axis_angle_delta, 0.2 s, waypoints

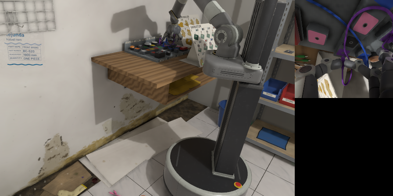R 423 -682 936, 1 -54 -84, 99 -8 7, 4, tips 0 -16 158, 30 95 176, 0 10 161, -30 94 177. Base. Camera 218 1287 1351, 18 -87 -45, -97 -23 7

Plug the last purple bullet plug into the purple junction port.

position: -0.1 0.0 -0.7; rotation: -0.05 0.99 0.11 0.4; gripper: 0.0; thumb: 0.0 1.8 -1.3; index: 0.0 -0.1 0.0; middle: 0.0 -3.0 -2.4; ring: 0.0 -0.1 0.0
